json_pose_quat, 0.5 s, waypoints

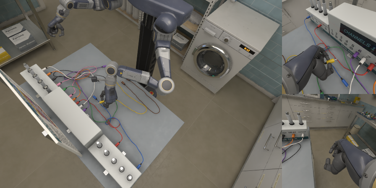R 445 -398 130, 24 35 -91, 82 -57 0, 10, tips 17 29 106, 17 65 108, 7 43 74, -10 40 66, -21 39 60. L 542 180 82, 31 -34 -88, -35 -91 23, 2, tips 18 -34 106, 19 -57 108, 7 -45 63, -10 -43 56, -22 -41 51. Base. Camera 747 568 982, -40 -26 -88, -68 73 10
{"right": {"position": [0.445, -0.398, 0.130], "rotation": [0.100, -0.867, -0.450, -0.191], "gripper": 0.010, "thumb": [0.017, 0.029, 0.106], "index": [0.017, 0.065, 0.108], "middle": [0.007, 0.043, 0.074], "ring": [-0.010, 0.040, 0.066], "little": [-0.021, 0.039, 0.060]}, "left": {"position": [0.542, 0.180, 0.082], "rotation": [0.149, 0.958, -0.155, 0.188], "gripper": 0.002, "thumb": [0.018, -0.034, 0.106], "index": [0.019, -0.057, 0.108], "middle": [0.007, -0.045, 0.063], "ring": [-0.010, -0.043, 0.056], "little": [-0.022, -0.041, 0.051]}, "base": [0.000, 0.000, 0.000]}

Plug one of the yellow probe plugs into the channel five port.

{"right": {"position": [0.445, -0.399, 0.130], "thumb": [0.017, 0.029, 0.107], "index": [0.017, 0.064, 0.108], "middle": [0.006, 0.043, 0.073]}, "left": {"position": [0.599, 0.169, 0.063], "rotation": [0.127, 0.970, 0.006, 0.210], "gripper": 0.001, "thumb": [0.019, -0.038, 0.104], "index": [0.020, -0.052, 0.105], "ring": [-0.010, -0.044, 0.056], "little": [-0.021, -0.041, 0.051]}}
